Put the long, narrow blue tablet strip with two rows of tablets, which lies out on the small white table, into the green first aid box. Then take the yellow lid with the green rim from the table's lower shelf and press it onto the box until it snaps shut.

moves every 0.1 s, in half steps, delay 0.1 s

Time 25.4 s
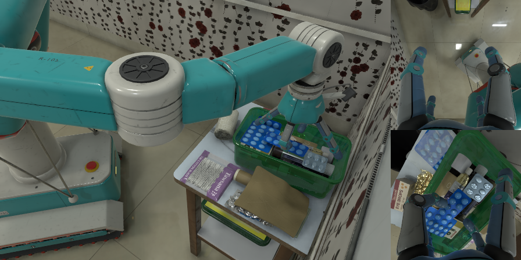C546 R551610353507600495437500423045t500471611i592500612m500529611r410500614e484554320 L465550428500600499518499402126t500573623i573500623m500427623r427500623e447515495

R469446521499500498500r497500497 L483498571
R441462538497500497500i503500497r497500497 L480496569
R422488552496500495500r497500497 L482498567
R416508559496500495500r494500494 L484498562
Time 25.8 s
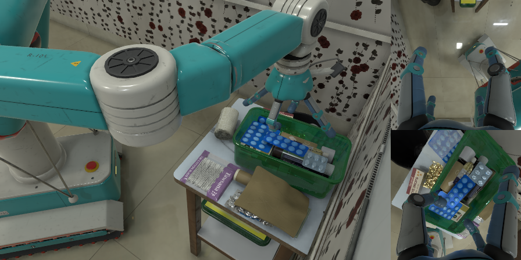C546 R540603360510599493437501423046t500470611i594500610m500530611r409500613e482549314 L461550443500600499518499402126t500573623i573500623m500427623r427500623e442517509

R412514560496500495500i503500497 L486498553
R412512560496500495500i502500498 L489498544e467494540
R411514563495500497500r497500497 L492498532e469488529
R411516563495500497500r497500497 L492496521e478490518
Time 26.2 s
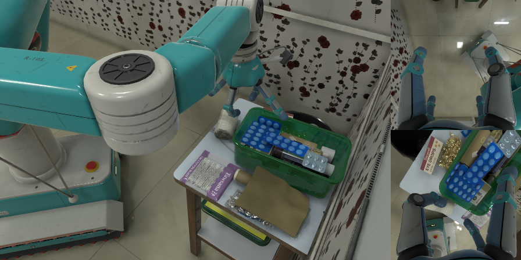C546 R520606373514598489437500423046t500470611i593500611m500530611r407500611e482550314 L459550453500600499518499402126t500573623i573500623m500427623r427500623e435517518

R413520562496500495500 L497498511e489496510
R412524560496500493500i502500498
R417538556493500492500
R426552551493500492500
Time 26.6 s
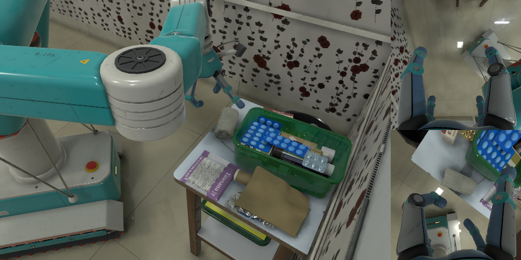C546 R502613386519597485437501423046t500470611i592500612m500530611r407500612e484553322 L459550455500600499518499402126t500573623i573500623m500427623r427500623e434516519

R434568544492498490500i502500498
R445580537492498488500
R457592529490496489500i502500498
R471598520490496489500i502500498
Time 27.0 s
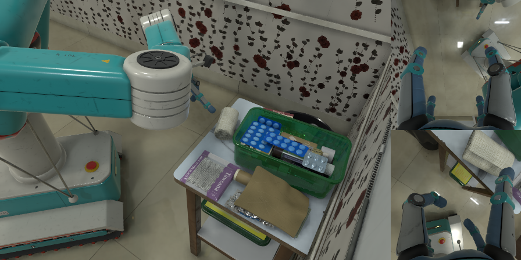C546 R490631394527594479438500421046t500470611i591500613m500530611r407500612e485564335 L459550455500600499518499402126t500573623i573500623m500427623r427500623e434516519

R480602511492496488500
R489604504491496486500
R501604496489496487500e482556535
R510604491489496487500i504500497
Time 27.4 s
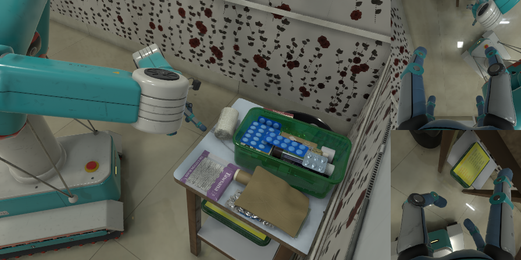C546 R487654395536589473440500420046t500470611i590500614m500530611r407500612e482578344 L459550455500600499518499402126t500573623i573500623m500427623r427500623e434516519

R520598483491496486500
R526596475491496484500
R536590467489496485500i503500497
R545582462489498487500i503500497
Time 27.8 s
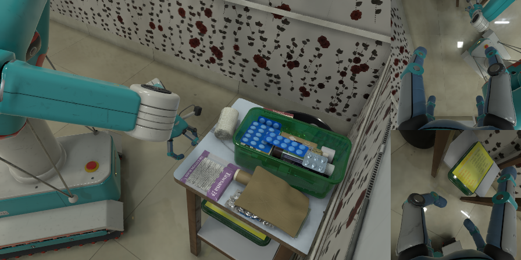C546 R494676390547582467442500418046t500470611i593500611m500530611r407500612e476590349 L459550455500600499518499402126t500573623i573500623m500427623r427500623e434516519

R549574457491498486500i503500497
R551566456494498487500i502500498
R548554459494498489500
R541540466495500491500
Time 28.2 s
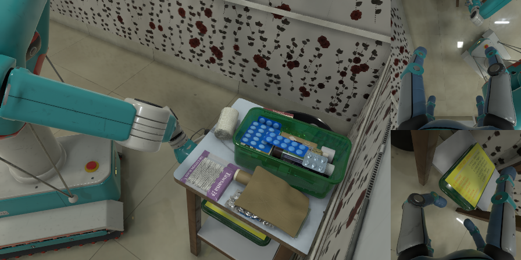C546 R505691381554575463443500418046t500470611i592500612m500530611r407500612e471599350 L459550455500600499518499402126t500573623i573500623m500427623r427500623e434516519

R530526476496500493500i502500498
R522518482i504500496
R510508491499498498500
hold
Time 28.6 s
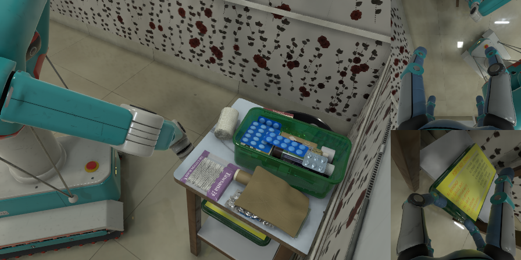C546 R510697377557573461443500418046t500470611i592500613m500530611r407500612e468603351 L459550455500600499518499402126t500573623i573500623m500427623r427500623e434516519

hold
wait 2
R500498500 L497494499
hold
hold
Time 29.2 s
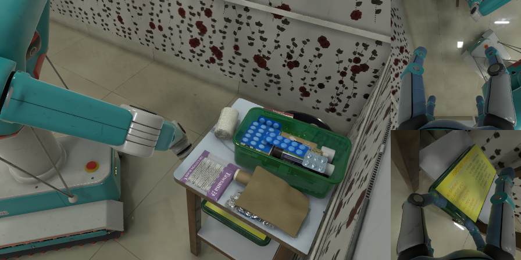C546 R510697377557573461444500417046t500470611i592500612m500530611r407500612e468603351 L459550454500600499518499402126t500573623i573500623m500427623r427500623e434516519

hold
R504496494t500496504m500509508
R511496488t500487511m500517512
R516494484t500477511m500524511
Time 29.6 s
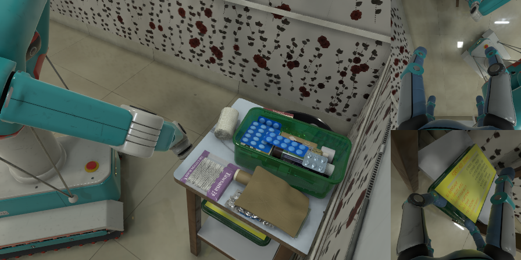C546 R511696375557573461443500418058t500466616i592500612m500537618r407500612e468602350 L459550454500600499518499402126t500573623i573500623m500427623r427500623e434516519

R516494484500502500500t500474507m500523505
R516496484t500472503m500527502
R518496484t500478501m500519501
R518496484m500514500
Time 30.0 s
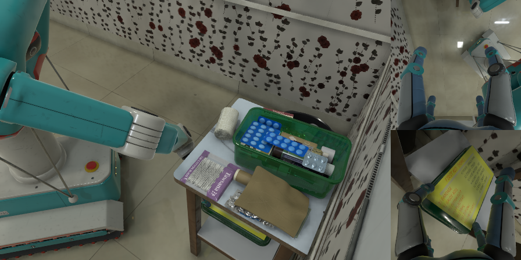C546 R515696372556573461443500418121t500433624i592500612m500568624r407500612e469602348 L459550454500600499518499402126t500573623i573500623m500427623r427500623e434516519

R518496484t500494499m500505499
R516500484
R515506487
R511512490
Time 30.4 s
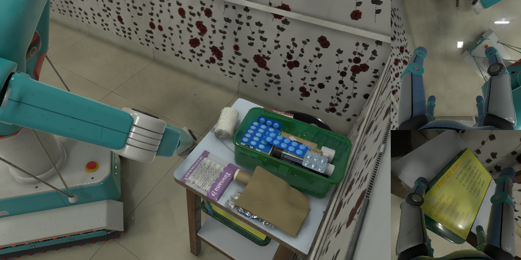C546 R519697369556573461443500418126t500428623i592500612m500573623r407500612e469602347 L458550454500600499518499402126t500573623i573500623m500427623r427500623e434516519

R510514491
R504514494
R503510497
R502504499
